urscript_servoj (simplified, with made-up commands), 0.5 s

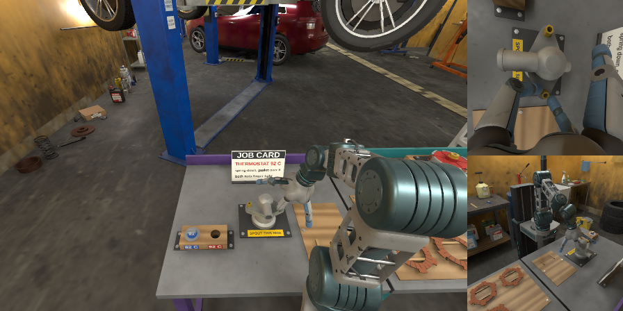R joints 27 -16 -9 135 -22 42 46, 505 -36 964, 21 24 -95, 75 -67 0, 18, tips 0 -19 156, 111 0 148, 0 18 156, -111 0 148. Torso joints 572. Base. Camera 26 159 1557, 79 -3 -61, -4 -100 0
servoj([0.4778, -0.2773, -0.1611, 2.3626, -0.3770, 0.7331, 0.8099])
rq_move(226)
set_thumb([0.000, -0.019, 0.156])
set_index([0.111, 0.000, 0.148])
set_middle([0.000, 0.018, 0.156])
set_ring([-0.111, 0.000, 0.148])
set_torso([0.572])
set_base([0.000, 0.000, 0.0000])

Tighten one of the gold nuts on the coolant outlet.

servoj([0.5692, -0.3411, 0.2593, 1.9037, -0.6970, 1.1119, -0.0182])
rq_move(219)
set_thumb([0.000, -0.020, 0.157])
set_index([0.123, 0.000, 0.139])
set_middle([0.000, 0.021, 0.157])
set_ring([-0.123, 0.000, 0.139])
set_base([0.000, 0.000, -0.0005])
